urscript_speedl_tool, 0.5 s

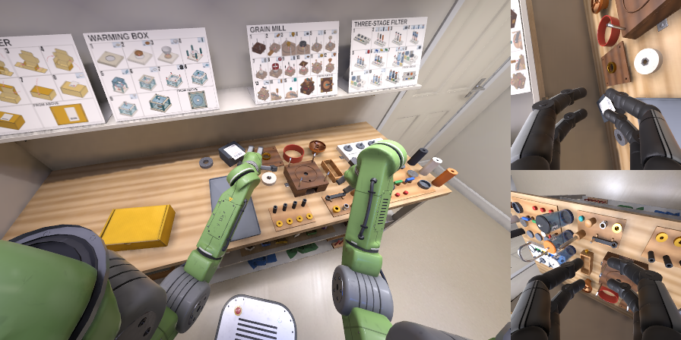R 357 499 389, 26 87 42, -85 41 -33, 34, tips 18 -25 147, 18 25 147, -18 25 147, -18 -25 147. L 3 497 517, 15 48 87, -9 88 -47, 26, tips 18 21 147, 18 -21 146, -18 -21 146, -18 20 146. Base. Head 10 48. Camera 738, 0 75 67, 100 0 0

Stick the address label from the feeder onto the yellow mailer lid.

speedl(in_tool([0.000, 0.000, 0.000, 0.00, 0.00, 0.00]), a=5) # right
rq_move(187) # right
set_thumb([0.000, 0.000, 0.000]) # right
set_index([0.000, 0.000, 0.000]) # right
set_middle([0.000, 0.000, 0.000]) # right
set_ring([0.000, 0.000, 0.000]) # right
speedl(in_tool([0.000, 0.000, 0.000, 0.00, 0.00, 0.00]), a=5) # left
rq_move(202) # left
set_thumb([0.000, 0.000, 0.000]) # left
set_index([0.000, 0.000, 0.000]) # left
set_middle([0.000, 0.000, 0.000]) # left
set_ring([0.000, 0.000, 0.000]) # left
set_base([0.047, -0.103, -0.030])
set_head([0.00, 0.00])
